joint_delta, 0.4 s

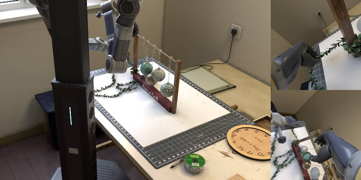R joints -92 13 56 126 -54 -104 17, 364 -144 367, -1 -30 -96, 96 -27 7, 52, tips 15 13 124, 21 80 125, 4 81 125, -13 81 122, -27 83 109. L joints -35 22 19 49 54 -25 -70, 551 -91 128, 26 -30 -92, -67 63 -40, 0, tips 16 -41 124, 22 -52 126, 6 -52 126, -12 -47 122, -28 -49 109. Torso joints 719. Camera -1387 -538 1088, 84 17 -51, 21 -98 3

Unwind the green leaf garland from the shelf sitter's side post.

R524388405492576530482499t500501500i500500500m500500500r500500500l500500500 L506496498495558500439500t505461476i497524488m499512493r500500500l500500500
